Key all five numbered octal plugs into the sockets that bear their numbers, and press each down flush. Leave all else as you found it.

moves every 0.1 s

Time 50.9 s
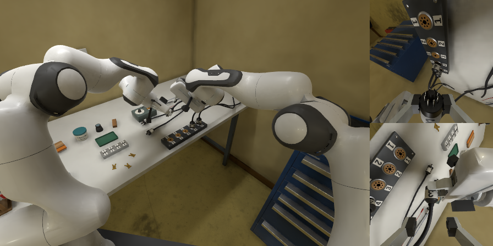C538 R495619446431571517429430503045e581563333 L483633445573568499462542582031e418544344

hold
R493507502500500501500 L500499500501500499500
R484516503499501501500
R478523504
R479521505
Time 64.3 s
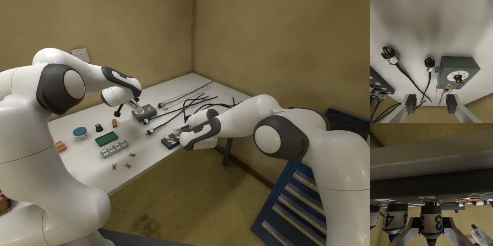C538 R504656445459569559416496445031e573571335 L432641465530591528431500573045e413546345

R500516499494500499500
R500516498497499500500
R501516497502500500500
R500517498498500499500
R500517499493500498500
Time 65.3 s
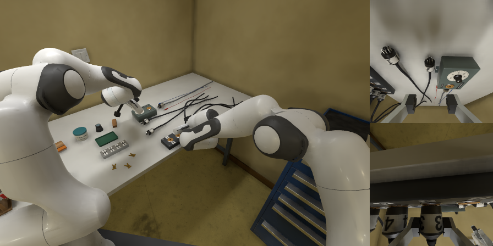C538 R504657445459571557416496445031e573571335 L432641465530591528431500573045e414546345

R499503500498500500500
R499501500
R499499500
hold
hold
R500503500501501500500
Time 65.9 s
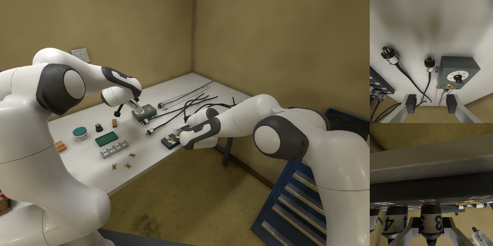C538 R504657445459572557417496445031e573571335 L432641465530591528431500573045e414546345

R500507500502502500500
R500510500500502500500
R501512499498501499500
R501513498501501500500
R501513498503501500500
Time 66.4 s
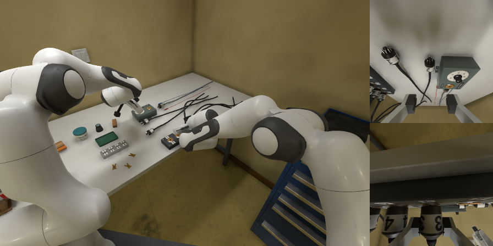C538 R504658445460569560416498446031e571571335 L432641465530591528431500573045e414546345

R501514498499500499500
R501514499494500499500
R501514499497501499500
R501514498502501499500
R501514498500500499500
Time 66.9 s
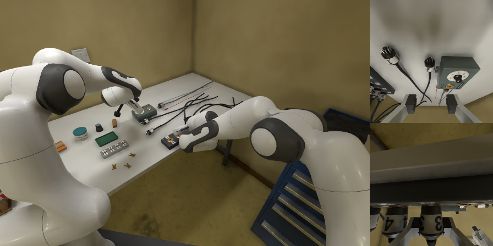C538 R504658445460568562416499446031e571572335 L432641465530591528431500573045e414546345

R501513499495500499500
R501508499
R500503500
R500500500499501500500
R500499500
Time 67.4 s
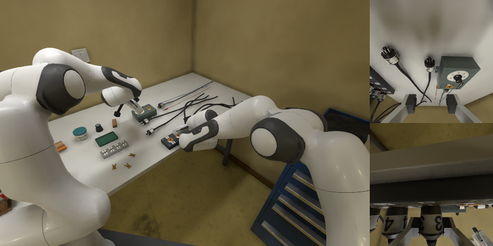C538 R504658445461570559416498446031e570571334 L432641465530591528431500573045e414546345

R500498500
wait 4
R500497500
R500496500
hold
hold
R500496500500500500510
R500496500500500500509
hold
hold
hold
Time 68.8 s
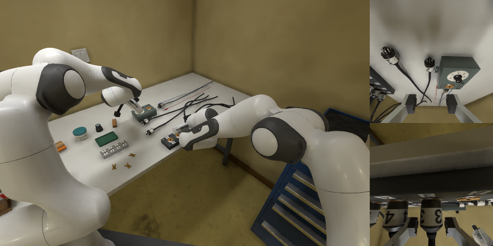C538 R504656445460570560416498446040e571570334 L432641465530591528431500573045e414546345

hold
R503500496
R507489489
R511482485
R512481483
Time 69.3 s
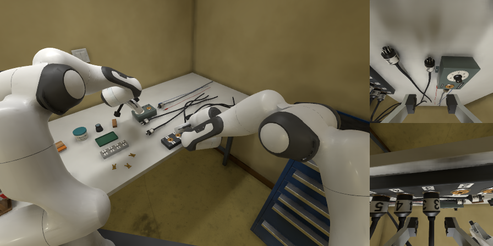C538 R507651440461570560416498446040e573565331 L432641465530591528431500573045e414546345

R515485491499498500500
R522488505499494499500
R527496519499491498500
R525500525499490498500
R515506523499492499500
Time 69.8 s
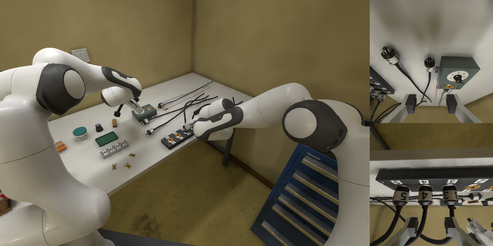C538 R518647445456572554422500437040e588562334 L432641465530591528431500573045e414545345

R502512518500496500500
R491517513 L500500500
R489518511
R492516511
R492514509
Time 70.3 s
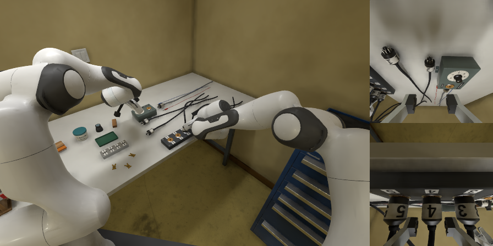C538 R515655454454572552425500434040e587572340 L432641465530591528431500573045e414545345

R493510506 L500500500
hold
hold
hold
R500501500500500500460
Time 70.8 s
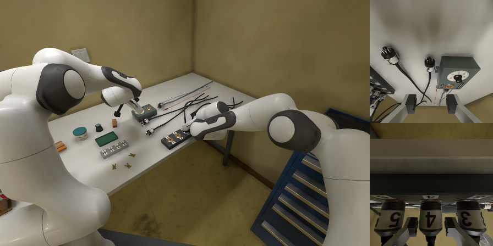C538 R514657454454572553425500434040e586575342 L432641465530591528431500573045e414545345

hold
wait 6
R500504500
R500508500499500500500
R500510500498500500500
R500513499497500499500
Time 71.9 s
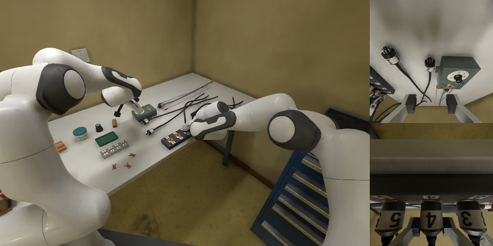C538 R514657455454572552425500434031e586575342 L432641465530591528431500573045e414545345

R501513498501500500500
R501514497504500501500
R501514499499500500500
R500515499493500498500
R501515498497500499500
